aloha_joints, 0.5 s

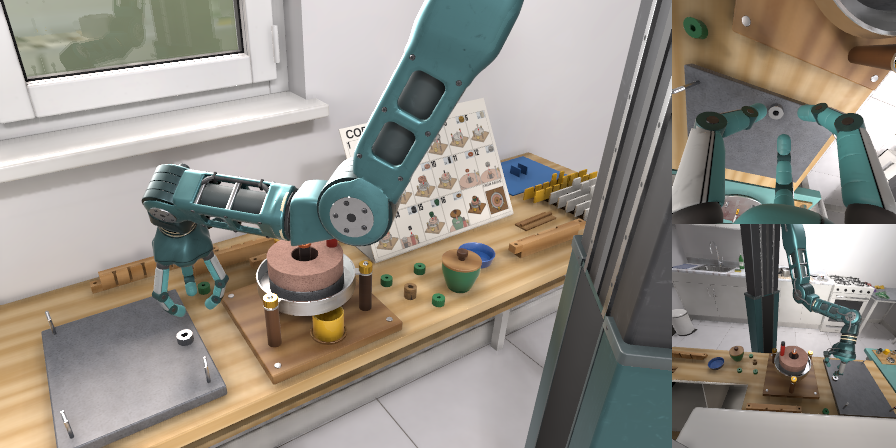R joints 6 18 75 -33 -70 -122, 511 -102 86, -1 0 -100, -51 86 1, 42, tips 0 -32 153, 24 14 152, -24 14 152. Torso joints 819. Base. Camera 140 552 633, 16 -85 -50, -98 -18 -2
[0.104, 0.308, 1.312, -0.580, -1.228, -2.126, 0.28, 0.000, -0.032, 0.153, 0.024, 0.014, 0.152, -0.024, 0.014, 0.152, 0.819, 0.000, 0.000, 0.000]

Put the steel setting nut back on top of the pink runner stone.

[0.081, 0.369, 1.059, -0.593, -0.989, -2.110, 0.25, 0.000, -0.027, 0.153, 0.023, 0.014, 0.152, -0.023, 0.014, 0.152, 0.819, 0.000, 0.000, 0.000]
